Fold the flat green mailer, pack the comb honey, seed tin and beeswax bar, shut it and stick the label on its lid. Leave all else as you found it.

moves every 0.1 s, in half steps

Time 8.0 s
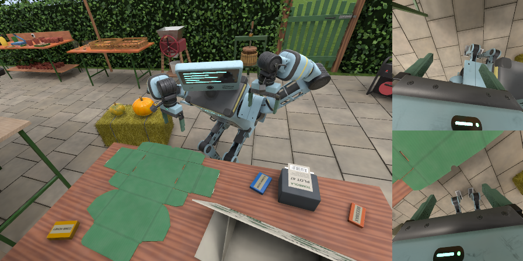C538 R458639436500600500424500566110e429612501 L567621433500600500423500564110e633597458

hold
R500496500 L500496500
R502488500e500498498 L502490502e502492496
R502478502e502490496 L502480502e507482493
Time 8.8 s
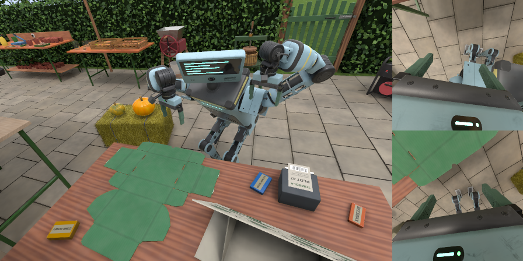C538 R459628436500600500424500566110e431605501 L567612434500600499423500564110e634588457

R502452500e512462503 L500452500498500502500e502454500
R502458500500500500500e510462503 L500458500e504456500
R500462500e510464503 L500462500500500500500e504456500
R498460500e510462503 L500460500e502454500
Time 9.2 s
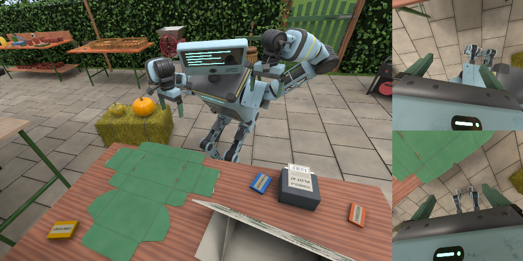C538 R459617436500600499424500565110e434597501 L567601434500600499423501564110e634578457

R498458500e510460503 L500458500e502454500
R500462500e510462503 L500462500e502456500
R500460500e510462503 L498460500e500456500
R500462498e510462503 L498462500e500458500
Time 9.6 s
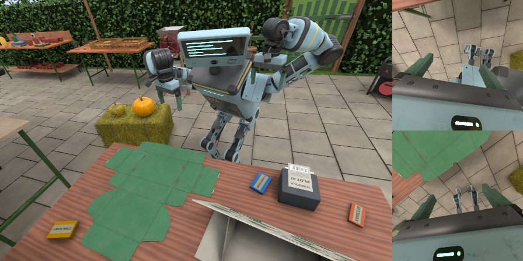C538 R459608437500600499424500566110e436588502 L567592434500600499423500564110e634568458

R500464498e508464503 L500464500e502458502
R500462500e508462503 L500462498e502458502
R500458500e510460503 L500458498e500456500
R500458500e510462501 L500458500e500458500
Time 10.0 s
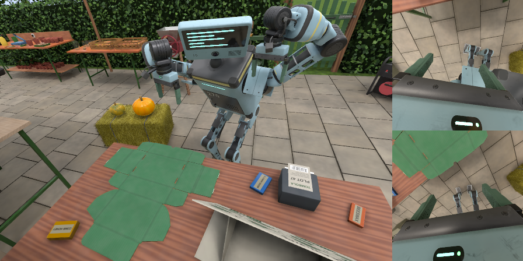C538 R459599436500600499424500565110e438580503 L567583434500600499423501564110e634558458

R500458498e510462501 L500458500e500458500
R498460498e508460503 L500460500e500458500
R500460500e508460503 L500460500e500458500
R500458500e510460501 L498456500e498458500
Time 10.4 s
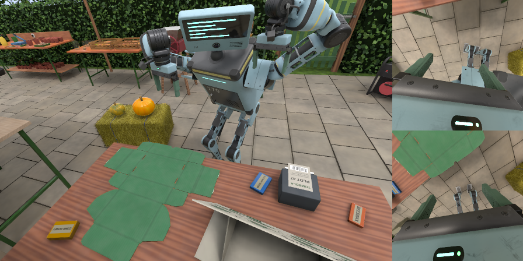C538 R459590436500600499424500565110e440571503 L567574434500600499423501564110e635549458

R500458500e510460501 L498458500e498458500
R500460500e510462501 L500460500e498458500
R498460500e508462501 L500460498e500460500
R498466500e506464501 L500464498e500460498
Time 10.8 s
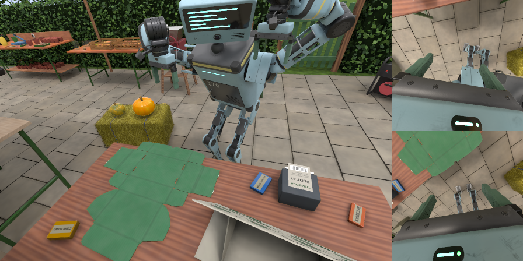C538 R458581436500600499424500565110e442563503 L567565434500600499423501564110e634540458

R500474498e502468502 L498472498e502464496
R500486498e502480500 L498484498502500500500e501476494
Le499492494
R498500500
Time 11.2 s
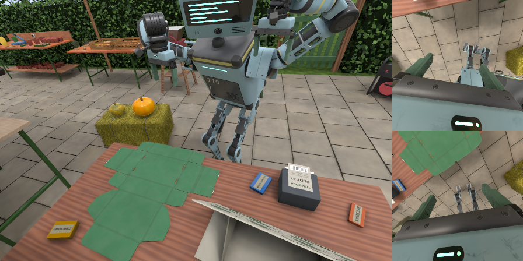C538 R458579436500600499424500565110e442558503 L567562433500600500423500564110e635535457

hold
hold
hold
hold
B507499506
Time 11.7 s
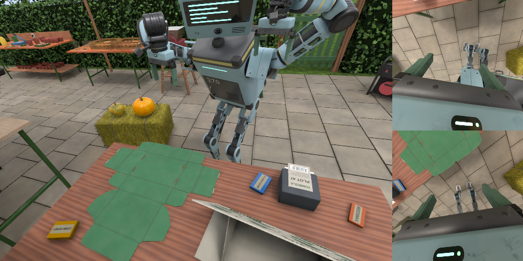C538 R458579436500600499424500566110e442558503 L567562433500600500423500564110e635535457

B519499516
R496502496502500498500 L496500496500500498500 B533498527
B546498537
B555498545
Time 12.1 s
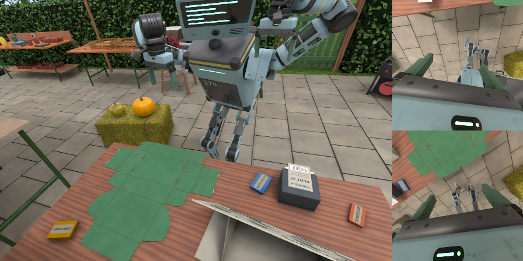C538 R458579421500600500420500560110e437558486 L566562426500600499419501558110e632535454

B559498548
B559498548
B554498545
B547498539
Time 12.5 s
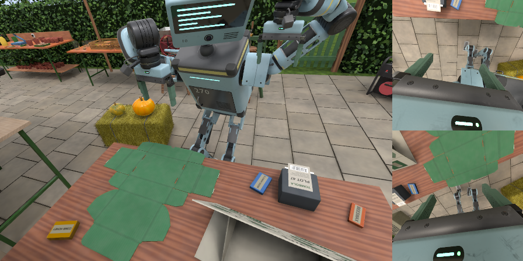C538 R458579393500600500413500549110e429558452 L565562413500600500412501548110e626535449

B536498530
B522499519
hold
L503498508
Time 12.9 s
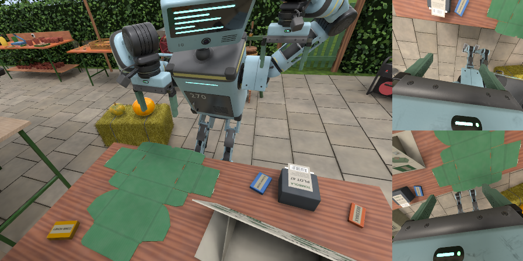C538 R461579376501600501409500542110e428558437 L566562404501600500408501540110e624534446

hold
hold
hold
hold
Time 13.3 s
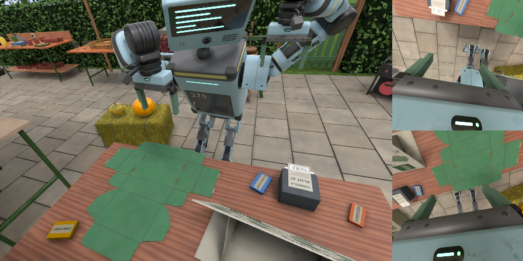C538 R461579378500600500409500542110e428558438 L566562405501600500409501541110e625534446

hold
R497502506 L502506504500498502500
R476524522e448502519 L507540513495494512500
R452548542500498500500e408496540 L510574523492490521500
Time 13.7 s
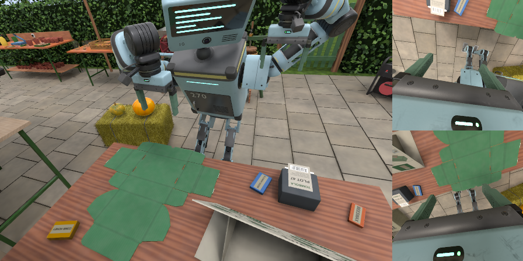C538 R459581379500600500409500542110e423558439 L567565406497600498408498539110e628538447

R443556553e401490553 L508588527493490528500
R447554555e414488556 L502586522495490528500
R453548546e431498548 L495578514500494522500
R456544540502498500500e442512539 L487570505502500520500e529594471
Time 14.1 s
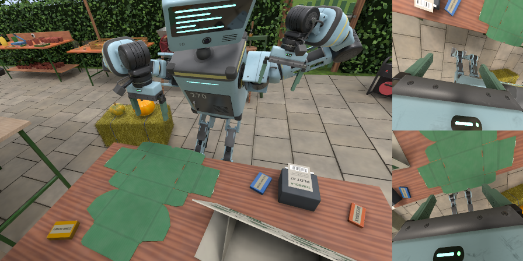C538 R449592389500600499409500541110e404557451 L567582410479598494407483533110e642563443

R458540538e447520533 L482564502504502518500e521570494
R454546542e444526539 L470568495508506519500e512542501
R445554551500498500470e437530548 L457576488512512519460
R441558555e436532556 L444574479516516518460
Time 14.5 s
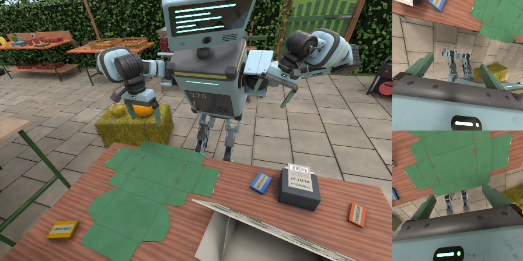C538 R438603400500600499408500540106e391562460 L560600409463593501413465536103e645575441

R441560553502498498460e442534557 L436568474519518516460
R443558553502498498460 L430564473517516512460
R443558553500498500460 L428562477514512505460
R441558555500498500460 L423558481508508499460e428614371
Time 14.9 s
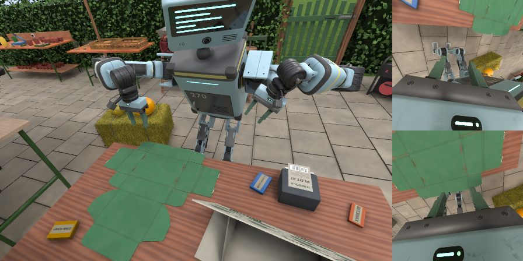C538 R425616412500600500408500538049e379570473 L545614404457588518422453541046e638589418

R443556555500500500460 L421552487505502492460e411602383
R443556555500500500466 L416548494500498484469e388576387
R443556553502498500500 L414544498494494477500e375556396
R443558553 L414544498490492475500
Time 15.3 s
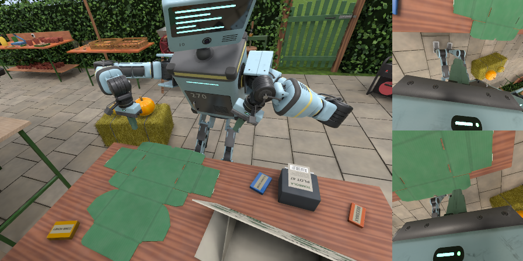C538 R414627422500600500407500538000e371579488 L530624402465592519418460540000e615607393

R445556551500498500500 L416546498489490473500
R445556553 L420552496489492471500e373502442
R445554549 L425556491487494473500e390474455
R458548540500498502500 L431564485485494472500e397472466
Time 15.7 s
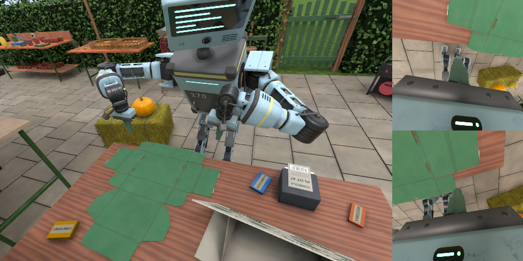C538 R401640434500600500407500537000e367586505 L511635401484598509409482537000e587608380

R476538524 L439570486486496475500e406480477
R495550510 L455580492492498483500e432506492
R510572499 L472588499497500494500e466534503
R512558497 L488564503
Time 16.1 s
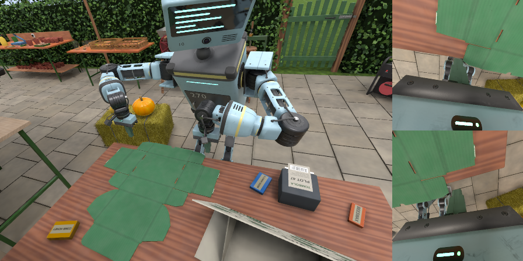C538 R398654438500600500407500536000e367590508 L499654399501600500407501536000e572610377

R506522499 L496524502
hold
R500500500
R500502498 L500502500
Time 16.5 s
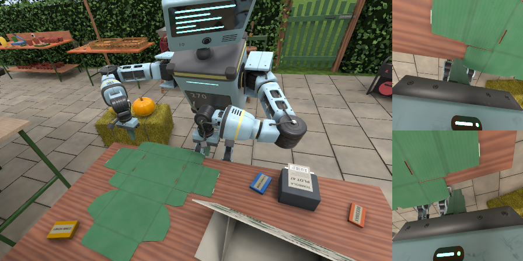C538 R398656438499600500407499536000e367591507 L498657399500600500407500536000e572611378

R507524495 L500528496
R515550491500502498500e502512478 L499560494500502500500
R515552493e502508478 L499562494
R509536495e501508486 L496540498
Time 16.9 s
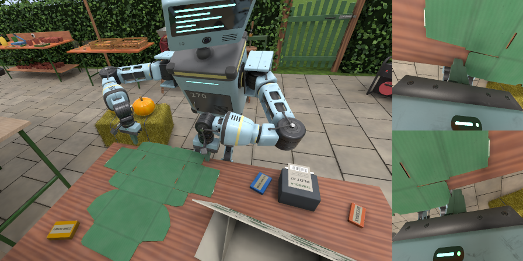C538 R401665436500600501407500537000e367592503 L498666398500600501407500537000e573616379

R502518498 L498520502
R500506500 L498514502
hold
hold
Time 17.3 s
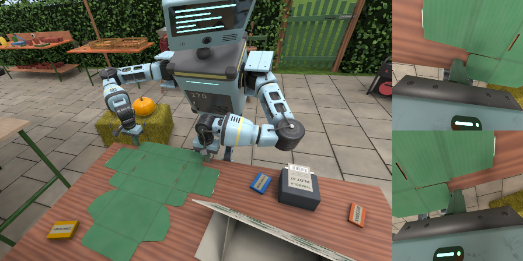C538 R401667436500600500407500537000e367593503 L498667398500600499407500537000e573616379

R504502496 L494512503
R511502495 L487508507
R513500493500500500500 L481506508
R513500493 L479504508
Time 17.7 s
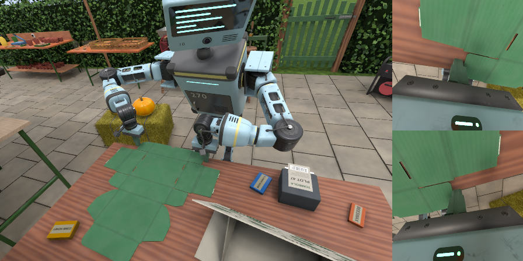C538 R403667435500600500407500537000e368594501 L497667398501600499407501536000e571616379

L485504507
hold
hold
R502492498 L494494503
R504482498 L496484504
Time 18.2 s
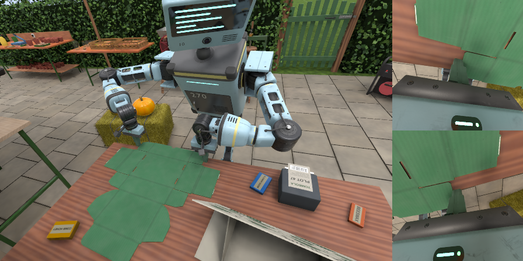C538 R403666435499600501407499537000e368593500 L496667399501600500407501537000e570616379

R510470497 L496470504
R515462495 L491462505
R517460494 L483458506
R517466494 L483464506
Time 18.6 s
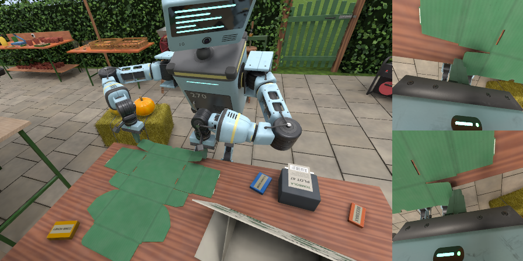C538 R405660435499600500407499537000e368591500 L495661399501600500407501537000e568613378

R500492500 L498490502
R481520506 L517520494
R481538506 L519538494
R492544503 L508542497
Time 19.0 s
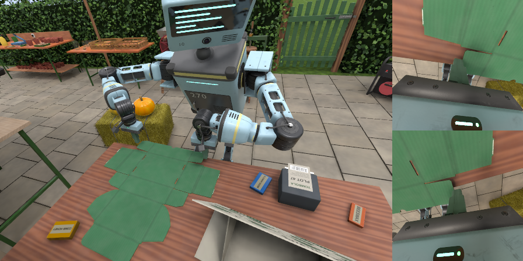C538 R404661435500600500407500537000e367592501 L497662399500600500407500537000e571615379

R502532498 L500532500
R506512497 L492512503e494500499
R511486495498500496500 L487484505502500504500
R516466496497500492500e500486504 L485464507503500508500
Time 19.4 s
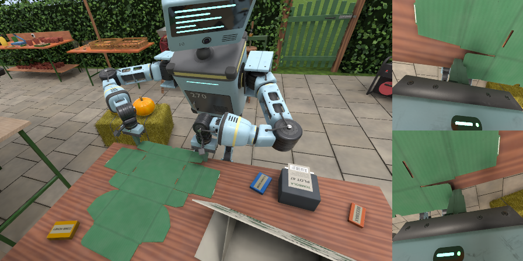C538 R404664435501600500407501537000e368594501 L496665399499600501407499537000e571616379

R523458492495500489500e500480504 L479458508503500510500
R529460489495500489500 L471460511503500510500
R538466485495498487500 L462466515505500513500
R542474484495498485500 L458472516505500515500
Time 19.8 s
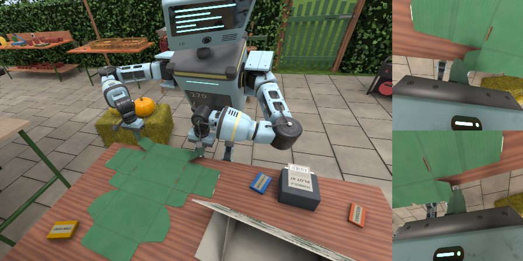C538 R410655433508600496408509537000e368590501 L491656401492600503407491537000e568613378

R546482482495500485500 L454480518505500515500
R544484482495500487500 L456482518505500513500
R546490482495500487500 L456490518505500513500
R546500484495500487500 L456500518505500513500
